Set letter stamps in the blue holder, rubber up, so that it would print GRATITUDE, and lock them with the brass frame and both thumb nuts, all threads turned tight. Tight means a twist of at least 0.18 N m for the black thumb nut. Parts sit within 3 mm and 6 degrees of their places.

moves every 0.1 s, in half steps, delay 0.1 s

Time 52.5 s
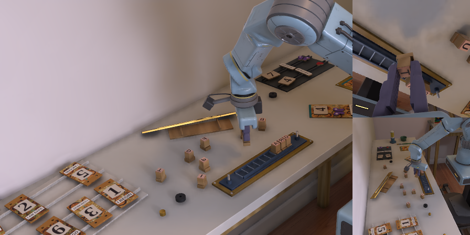C530 R524676530499600500496500600016e545576471

R551494479500426498500
R556500475500420500500
R541504481500440500500
R524508489500464498500
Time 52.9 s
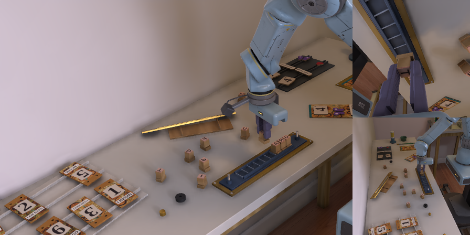C530 R535675526499600500446499584016e555565474

R511512493498484498500
R504512499
R500508500500500500500
hold
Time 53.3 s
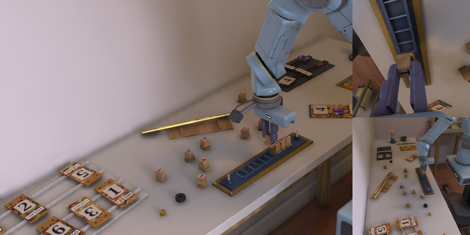C530 R537677525500600500437500577016e557563477

hold
hold
R500508500
R500516500
R500528500e481518505
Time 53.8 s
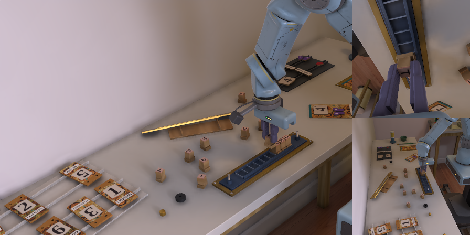C530 R537678525500600500437500577016e557564477

R500534500
R500530500
R500520500
R500514500
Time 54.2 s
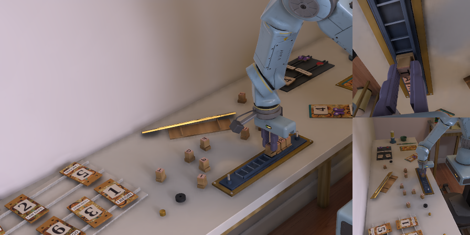C530 R537684525500600500437500577016e553567479

R500510500
hold
hold
R500502500500500500512
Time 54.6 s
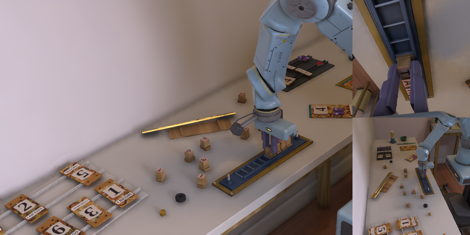C530 R537686525500600500437500577016e552568480

hold
hold
hold
hold
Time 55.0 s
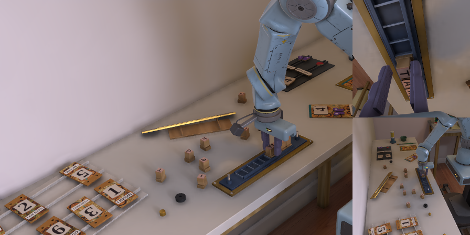C530 R537686525500600500437500577028e552569480

hold
R498494500
R498482502
R494472501500498500500
R490466499500490500500
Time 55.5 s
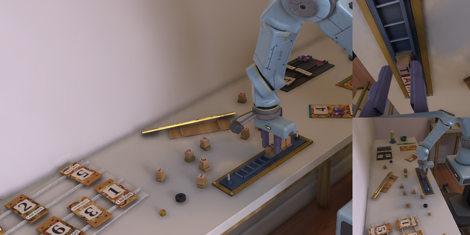C530 R536683525500600500437500577028e553568479

R473474488500470500500
R447490475500440500500
R426502464500416500500
R417506458500404500500
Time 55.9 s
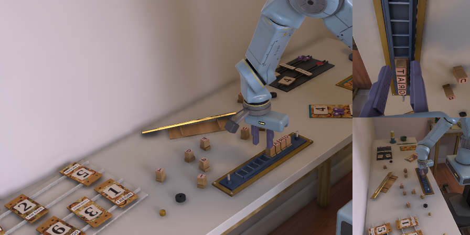C530 R528679521500600500415500552028e555565477

R417504454500402500500
R416504452500398500500
R419504455500400500500
R421504455500398500500
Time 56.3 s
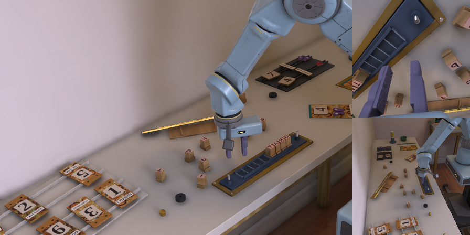C530 R510680511500600500402500479028e552568477

R425504455500400500500
R431504458500408500500
R444504466500424500500
R466504481500452500500
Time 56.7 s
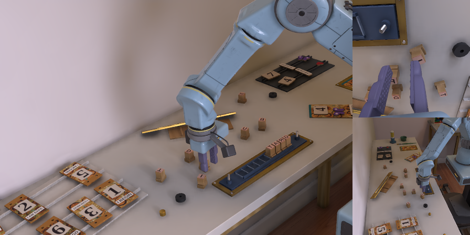C530 R494681501500600500441500420028e548572478

R483500492500476502500
R495500495500492502500
R498500498500498500500
R500500500
